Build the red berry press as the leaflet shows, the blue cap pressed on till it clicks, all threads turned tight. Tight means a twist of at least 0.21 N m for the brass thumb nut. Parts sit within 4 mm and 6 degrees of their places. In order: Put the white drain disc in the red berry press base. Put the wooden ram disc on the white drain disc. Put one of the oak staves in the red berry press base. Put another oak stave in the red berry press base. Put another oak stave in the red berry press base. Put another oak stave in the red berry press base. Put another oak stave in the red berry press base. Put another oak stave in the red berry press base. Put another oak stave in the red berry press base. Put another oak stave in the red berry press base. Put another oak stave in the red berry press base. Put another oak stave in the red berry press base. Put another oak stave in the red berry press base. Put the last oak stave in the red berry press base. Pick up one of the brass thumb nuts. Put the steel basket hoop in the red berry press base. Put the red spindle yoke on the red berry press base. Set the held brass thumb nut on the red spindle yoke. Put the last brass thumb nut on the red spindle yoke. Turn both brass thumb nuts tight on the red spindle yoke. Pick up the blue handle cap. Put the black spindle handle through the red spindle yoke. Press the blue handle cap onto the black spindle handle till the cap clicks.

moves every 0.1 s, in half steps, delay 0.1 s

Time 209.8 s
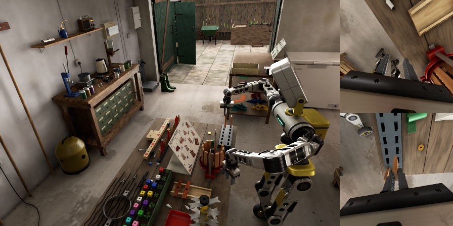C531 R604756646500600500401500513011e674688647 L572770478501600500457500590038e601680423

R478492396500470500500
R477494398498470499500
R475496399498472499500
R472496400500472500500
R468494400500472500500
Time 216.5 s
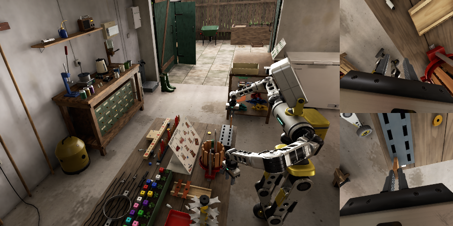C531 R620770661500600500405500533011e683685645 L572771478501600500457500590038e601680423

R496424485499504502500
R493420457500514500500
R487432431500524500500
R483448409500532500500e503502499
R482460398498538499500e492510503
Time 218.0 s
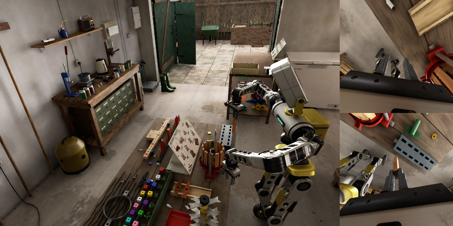C531 R608733598500600501457500590011e659690646 L572770478501600500457500590038e601680423

R457464415500540500500
R446466426499540502500
R432468437497540501500e410480451 Le500502500
R417470450498540499500e425460452
R405470462500540500500e436456452
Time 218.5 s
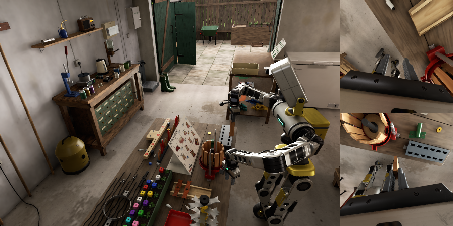C531 R593723575501600500495500600011e625687633 L572771478501600500457500590038e601680423

R398472472499538502500e444456449
R394472477499538502500e449458447
R407482483499532502500
R431500487501524503500
R459512495501514503500
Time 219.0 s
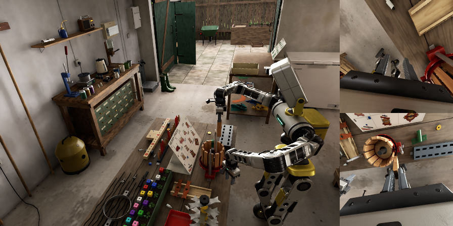C531 R567717568501600500528500596011e612679619 L572771478501600500457500590038e601680423

R483508499
hold
hold
R500524500
R497548501499502502500
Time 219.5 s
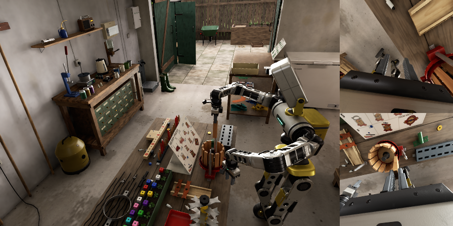C531 R564718567500600500532500595011e611680619 L572771478501600500457500590038e601680423

R499572502
R499586502
R500596500
R500596500e501534503
R500586500
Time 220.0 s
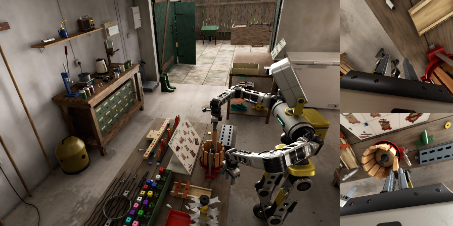C531 R564737567499600500533500595011e612688620 L572771478501600500457500590038e601680423

R500568500
R500540500
hold
hold
R500498500
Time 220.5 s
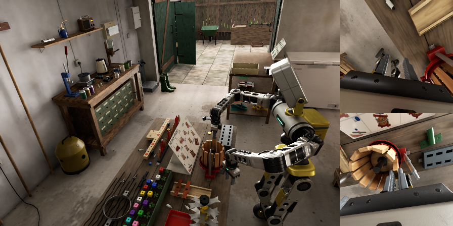C531 R564752567499600500533500595011e612694621 L572771478501600500457500590038e601680423

R500500500
R501510498
R501522498
R501530498
R501532498
R500532500
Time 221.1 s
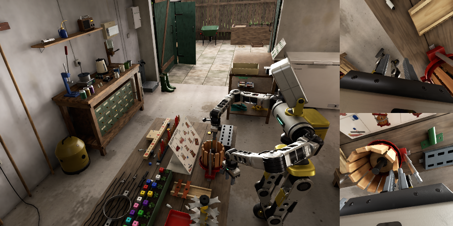C531 R564756567499600500533500595011e612696620 L572771478501600500457500590038e601680423

R500528500
R500518500
hold
hold
hold
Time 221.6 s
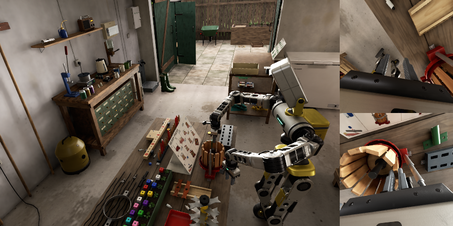C531 R564762567499600500533500595011e612698620 L572771478501600500457500590038e601680423

R500500500500500500515
hold
hold
hold
R500484500 L497484503
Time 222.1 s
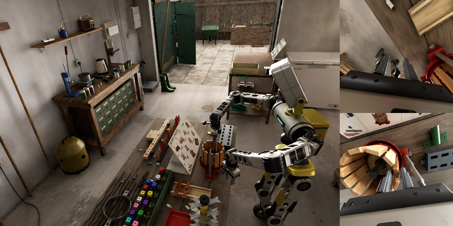C531 R564762567499600500533500595026e612698620 L572771478501600500457500590038e601680423

R500454500 L493456510
R501424503 L491428516
R502408505 L487412518
R501400513e503454508 L486404522
R502400525e509450510 L485400524e501476507
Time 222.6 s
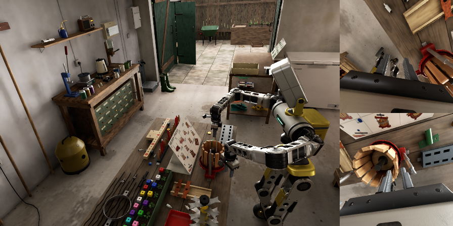C531 R564742568499600500533500595026e613690621 L569752482501600500457500590038e602672424

R502412545 L486400522e507456514
R504432565 L487402520e508446521
R504452576 L487410520
R501470571 L490428517
R500486548 L491454509
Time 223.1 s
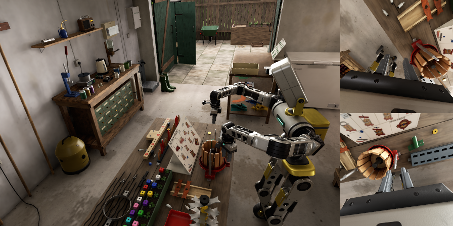C531 R565725584499600500533501595026e620684629 L566727488501600500457500590038e604662428

L496478505
R500500504
hold
hold
hold
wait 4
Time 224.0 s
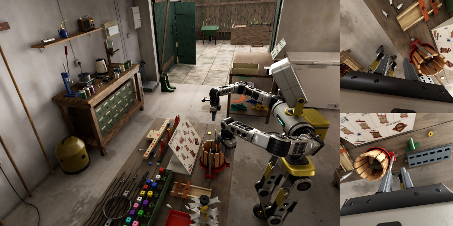C531 R565725587499600500533500595026e621684630 L565725489501600500457500590038e604661428

B500500503
B500500514
B500500529
R500500496 L500500496 B500500543
R498500495 B500500555
B500500564
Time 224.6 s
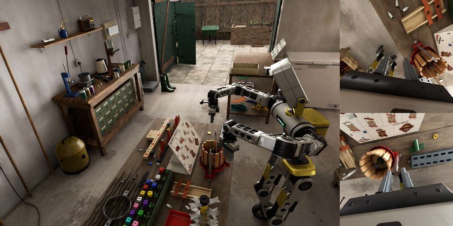C531 R560725578499600500525500597026e613684625 L568725480501600500450500587038e611661423

B500500571
B500500573
B500500572
R500500500 B500500568
B500500561
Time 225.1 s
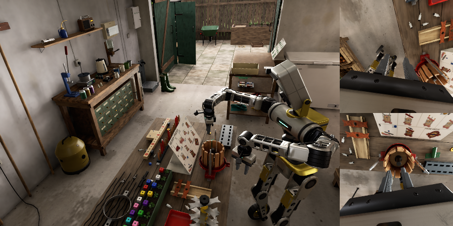C531 R547725542499600500497500600026e583684599 L582725450500600501428500569038e643661406

B500500550
B500500537
R501500503 B500500522
L499500502
R500500504 L498500504
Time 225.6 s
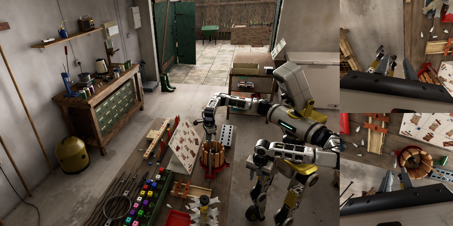C531 R545725523499600500483500599026e574684587 L593725437500600501419500558038e656661403

hold
hold
hold
hold
B497500503
B493500508
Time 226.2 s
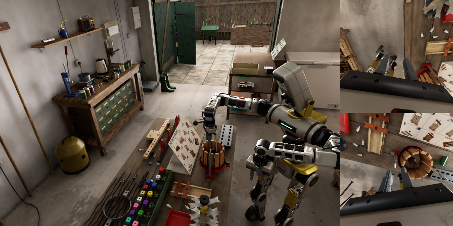C531 R545725523499600500483500599026e574684588 L593725437501600501419500558038e656661403

B488500514
B483500519
B478499524
B474499529
B470499535
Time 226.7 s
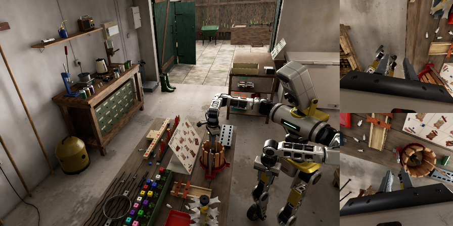C531 R551725519499600500478500597026e576684585 L603725436501600501416500554038e668661405

R501500498 L503500499 B465499539
B461499544
B458498548
B454498552
B450497556
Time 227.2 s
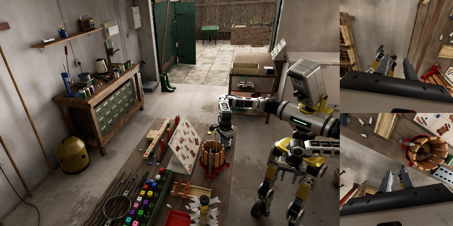C531 R571725508499600500461500592026e586684577 L637725435500600501408500539038e710661418

R502498501 B446497561
L502498501 B443496565
B441496568
R500500500 B438496570
B435496573
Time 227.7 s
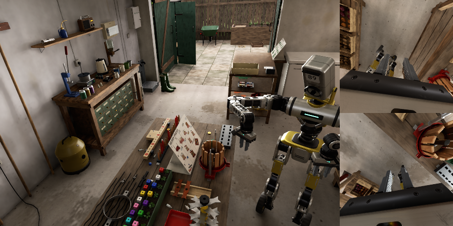C531 R601725499499600499441500580026e599684569 L683725444500600501401500516038e759661446

B432496576
B431495579
B429494581
B427494583
B426494584
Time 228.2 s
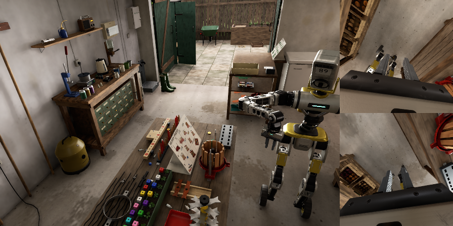C531 R640725499499600499420500560026e618684565 L734725469500600501401500487038e807661494

B425494585
L500500500 B425494586
R498500499 B424494586
B424494586
B424494586
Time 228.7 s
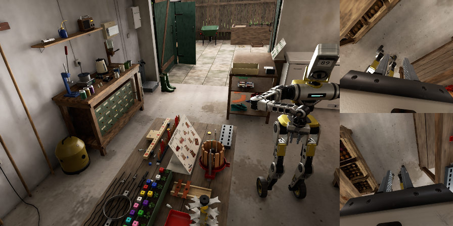C531 R677725509500600499406500535026e635684566 L775725508500600501409500459038e836661545

B425494586
B425494586
B426494584
B427495582
B429495580
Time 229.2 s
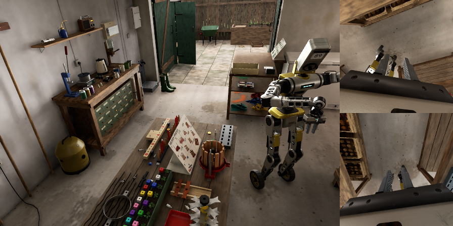C531 R712725532500600499400500503026e654684573 L806725562499600500426500432038e852661617

B431495579
B433495577
B435496574
B438496570
B441496567
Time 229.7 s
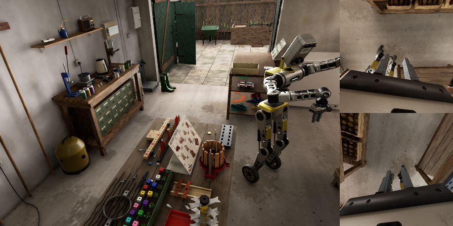C531 R738725565500600499404500472026e672684587 L818725623499600500451500413038e843661695

B444496564
R498500499 B447497560
B450498556
L499500497 B454498552
B458498548
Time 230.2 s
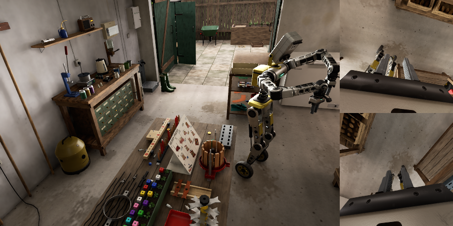C531 R749725591500600499412500453026e678684597 L815725663499600500470500404038e827661734

R499502497 B462498543
B466499539
B470499534
B475500529
B479500524
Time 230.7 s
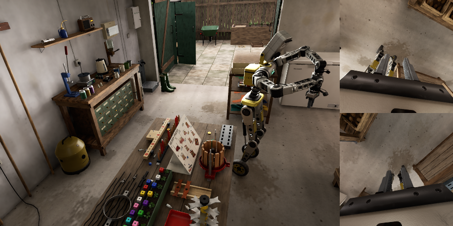C531 R753725612501600499421500439026e683684607 L806725695499600500487500401038e805661768

B484500518
R498500499 B488500513
L499500497 B493500508
hold
hold
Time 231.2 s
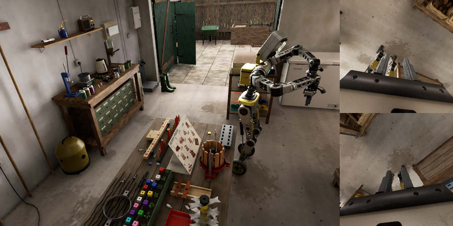C531 R754725619501600499425500434026e684684610 L802725705499600500492500400038e799661776

hold
B498500501
B495500502
B491500502
B487500503
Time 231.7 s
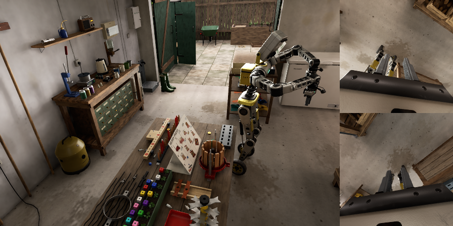C531 R754725619501600499425500434026e683684610 L802725705499600500492500400038e798661776

B482500504
B478500505
B473500506
B469500508
B466500509
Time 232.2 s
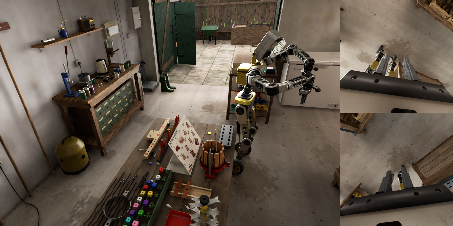C531 R747725626501600499426500433026e677684616 L794725712499600500494500400038e789661783

B462499509
B458499510
B454499511
B451500512
B448500512
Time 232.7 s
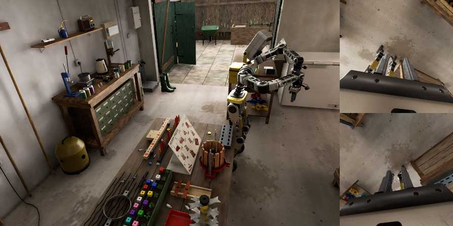C531 R733725639501600499428500430026e663684626 L777725727499600500498500400038e769661798

B444500513
B441499514
B439499515
B436499516
B434499516
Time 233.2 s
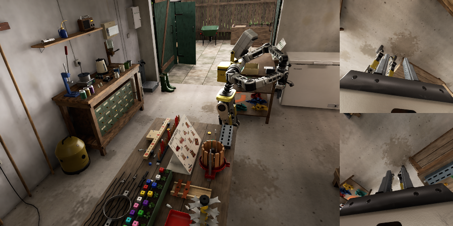C531 R709725659501600499432500426026e638684644 L748725749499600500503500400038e733661822

B431499516
B430499517
B428499518
B427498518
B425498518
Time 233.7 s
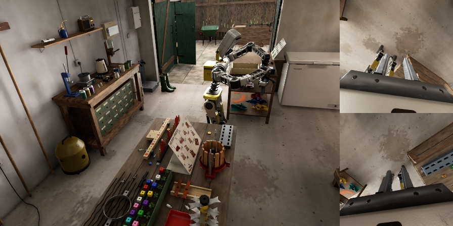C531 R685725677501600499437500423026e617684657 L718725770499600500509500400038e703661839

B424499518
B424499518
B424499518
B424499519
B423499519
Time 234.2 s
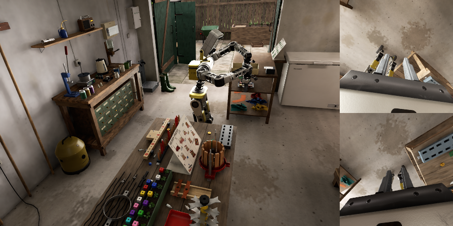C531 R650725699501600499442500418026e581684675 L677725794499600500516500401038e652661864

B423499518
B424498518
B426498518
B427499518
B428499517
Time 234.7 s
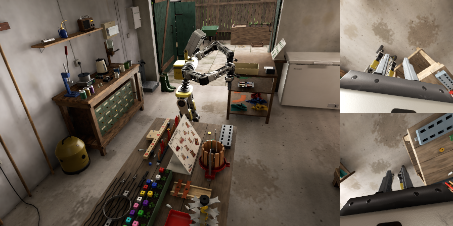C531 R621725715501600500448500415026e557684686 L642725812499600500522500403038e617661879

B429499517
B431499517
B434499516
B436499515
B438499515
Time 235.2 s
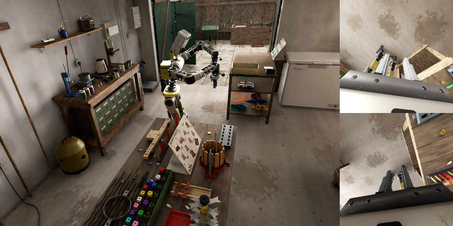C531 R587725732501600500454500411026e523684698 L601725829499600500529500404038e569661895

B441499514
B444499514
B447500513
B450500512
B454500511
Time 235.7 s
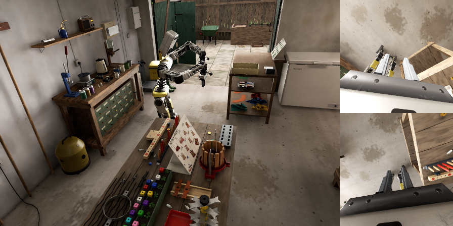C531 R561725742501600500458500409026e499684705 L571725840499600500534500406038e535661904

B458499510
B462499509
B465500508
B469500508
B473500507
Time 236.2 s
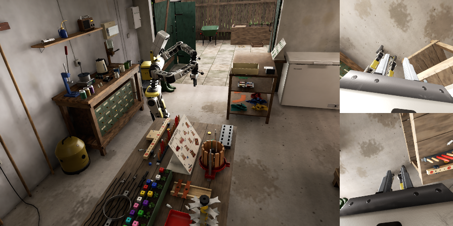C531 R543725748501600500462500408026e483684709 L549725846499600500537500407038e512661909

B478500505
B482500504
B486500503
B490500503
hold
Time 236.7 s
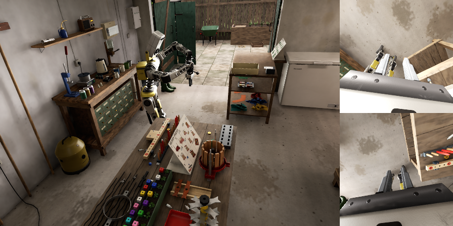C531 R534725751501600500463500407026e476684711 L538725849499600500539500408038e502661911

hold
hold
hold
hold
B500500499
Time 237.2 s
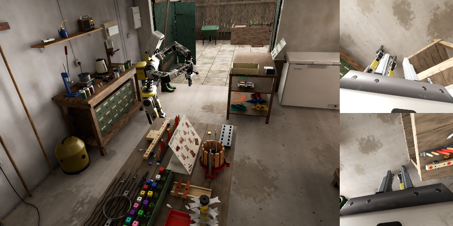C531 R534725751501600500463500407026e476684711 L538725850499600500539500408038e502661911

B497500490
B493500473
R497500497 B488500456
L497498497 B485501444
B483501439
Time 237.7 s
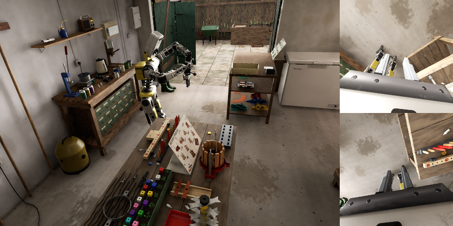C531 R526725744501600500457500410026e465684708 L537725842499600500532500405038e505661906

B484501441
L500500500 B487501451
B491500467
B496500486
R503500503 L503502503
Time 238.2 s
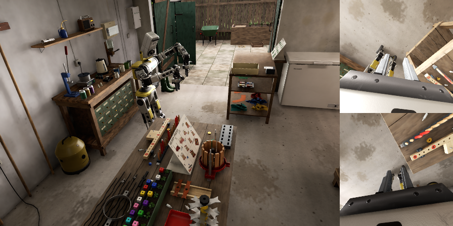C531 R500725726501600500440500420026e433684703 L529724820499600500513500401038e511661889

hold
hold
hold
hold
hold
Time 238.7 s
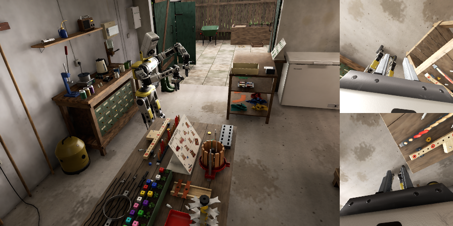C531 R500725727501600500440500420026e434684703 L530725821499600500513500401038e511661890

hold
R489522480500496500518
R477546457500494500500
R468564440500490500500
R466572433500490500500
R465576430500488500500
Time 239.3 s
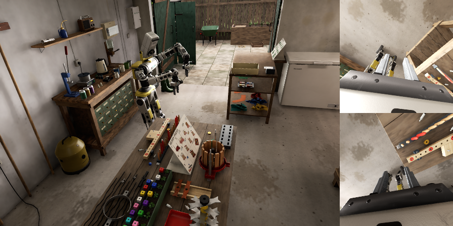C531 R496733719501600499444500417044e427688701 L530725821499600500513500401038e511661890

R464576429500488500500
R464574429500490500500
R464574429500490500500
R465576430500488500500
R465576430500488500500
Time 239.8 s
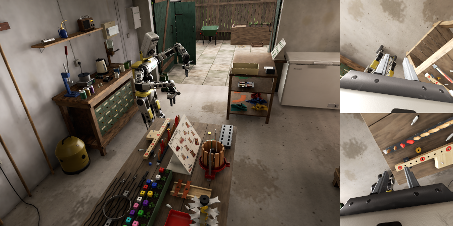C531 R485755699501600500453500411044e413695698 L530725821499600500513500401038e511661890

R464574429499490502500e483508499
R464574429499490502500
R465574430498488499500
R466574433498488499500
R473564447500492500500
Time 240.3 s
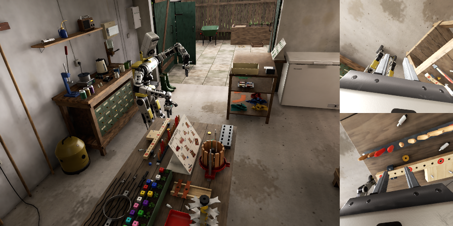C531 R477774682500600500462500407044e410698698 L530725821499600500513500401038e511661890

R484552467500496500500
R491530485
R497510497
hold
hold
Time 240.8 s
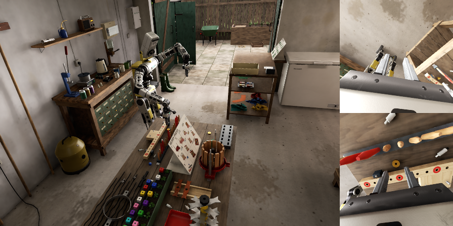C531 R472785674500600500466500406044e411702699 L530725821499600500513500401038e511661890

hold
R499532502500498500500
R498564504
R498580504
R499576502
R499564502
